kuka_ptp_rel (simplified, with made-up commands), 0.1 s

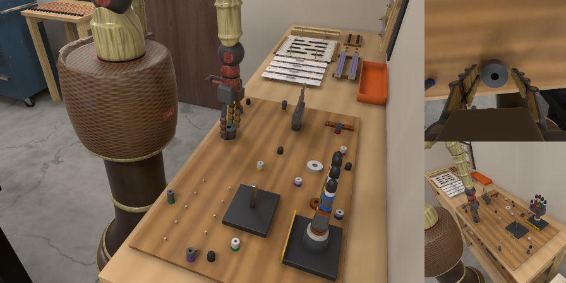R joints -16 17 54 104 5 5 10, 386 102 48, 0 1 -100, 0 -100 -1, 72. Torso joints 416. Base. Camera 783 -794 693, -37 72 -58, 89 46 0

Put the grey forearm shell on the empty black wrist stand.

PTP_REL {A1 -0.04, A2 0.01, A3 -0.04, A4 0.01, A5 -0.06, A6 0.02, A7 0.11}
GRIP(49.0)
